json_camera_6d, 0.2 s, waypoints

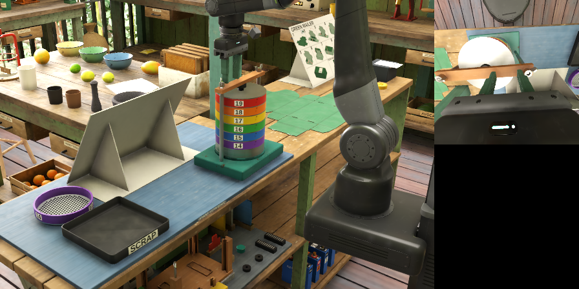R 41 -203 1575, 0 91 42, -59 34 -74, 46. Camera 796, 0 -91 -42
{"arm": {"position": [0.041, -0.203, 1.575], "rotation": [0.810, 0.243, -0.534, -0.587, 0.338, -0.736], "gripper": 0.046}}

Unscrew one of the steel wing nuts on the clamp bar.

{"arm": {"position": [0.017, -0.204, 1.578], "rotation": [0.809, 0.247, -0.534, -0.588, 0.341, -0.733], "gripper": 0.046}}
